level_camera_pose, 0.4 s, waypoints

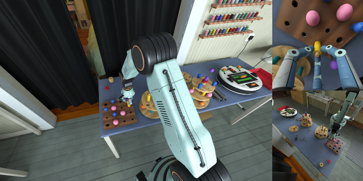R -57 671 495, 0 100 0, -35 0 94, 19, tips 0 -19 147, 16 9 147, -13 8 147. Base. Camera 745, 0 74 67, 100 0 0
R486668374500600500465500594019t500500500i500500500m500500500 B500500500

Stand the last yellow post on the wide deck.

R486664374500600500465500594001t500513493i484490490m517491490
